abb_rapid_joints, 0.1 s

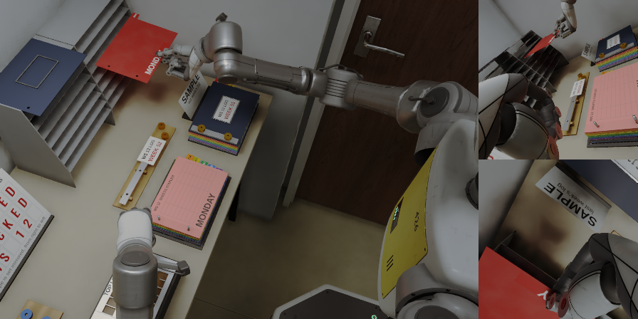R joints 31 41 -18 99 29 -74 -150, 785 -394 206, 99 -1 -14, -14 0 -99, 0, tips 18 46 133, 18 56 136, 7 47 70, -11 45 62. L joints 82 62 -109 106 -12 -1 98, 618 89 161, 13 -23 -96, -49 83 -27, 0, tips 25 -68 94, 24 -58 110, 6 -43 69, -11 -41 63. Torso joints 776. Base. Camera 346 483 1128, 12 -56 -82, -95 -31 8
T_ROB_R: MoveAbsJ [31.4,40.8,-17.9,99.4,28.5,-73.7,-149.7], vmax, fine, tool0;
T_ROB_R: g_MoveTo 0.0;
T_ROB_R: Set_thumb [17.8,45.8,133.4];
T_ROB_R: Set_index [18.2,56.1,135.6];
T_ROB_R: Set_middle [7.2,47.3,69.7];
T_ROB_R: Set_ring [-10.9,45.2,61.6];
T_ROB_L: MoveAbsJ [82.1,61.8,-109.4,106.3,-12.1,-0.8,98.4], vmax, fine, tool0;
T_ROB_L: g_MoveTo 0.0;
T_ROB_L: Set_thumb [25.1,-67.6,94.0];
T_ROB_L: Set_index [23.8,-57.9,109.6];
T_ROB_L: Set_middle [5.9,-43.1,69.1];
T_ROB_L: Set_ring [-10.9,-41.1,63.0];
Set_torso [776.4];
Set_base [0.0,0.0,0.0];

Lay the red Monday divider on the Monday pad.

T_ROB_R: MoveAbsJ [24.8,42.2,-15.6,110.0,27.5,-77.5,-147.3], vmax, fine, tool0;
T_ROB_R: Set_thumb [22.7,85.4,109.5];
T_ROB_R: Set_index [27.0,13.9,106.9];
T_ROB_R: Set_middle [7.2,48.3,67.6];
T_ROB_R: Set_ring [-10.9,45.7,60.4];
T_ROB_L: MoveAbsJ [82.0,61.8,-109.4,106.2,-12.1,-0.8,98.4], vmax, fine, tool0;
T_ROB_L: Set_thumb [23.1,-63.6,104.0];
T_ROB_L: Set_index [23.0,-50.1,75.4];
T_ROB_L: Set_middle [5.9,-43.1,69.3];
Set_base [-0.1,0.0,0.0];
